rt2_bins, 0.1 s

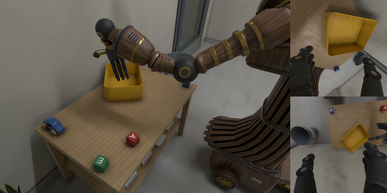R 665 43 1062, 0 0 -100, 0 100 0, 126, tips 0 -75 145, 23 74 147, 0 74 147, -23 74 147. L 667 352 743, 11 -45 -89, 63 -66 41, 126, tips 0 76 145, 23 -74 147, 0 -74 147, -23 -74 147. Camera 143 952 1154, 42 -67 -61, -84 -54 2

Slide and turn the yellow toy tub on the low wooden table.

0 128 128 128 128 128 128 0 128 128 128 128 128 128 128 128 128 128 128 128 128 127 128 128 128 128 0 128 128 128 128 128 128 128 128 128 128 128 128
